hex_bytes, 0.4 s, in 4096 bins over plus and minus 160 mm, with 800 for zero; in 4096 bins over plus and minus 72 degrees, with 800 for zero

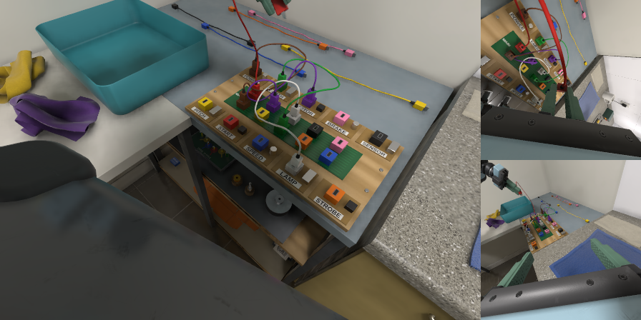R 446 158 14, -34 40 85, 93 -1 38, 110. L 54 137 393, 59 80 13, 81 -59 -8, 17. Base. Head 28 55. Camera 1259, 0 82 57, 100 0 0

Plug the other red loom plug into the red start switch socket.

80080080080080080000067063E72084F86D930FFF800800800800800
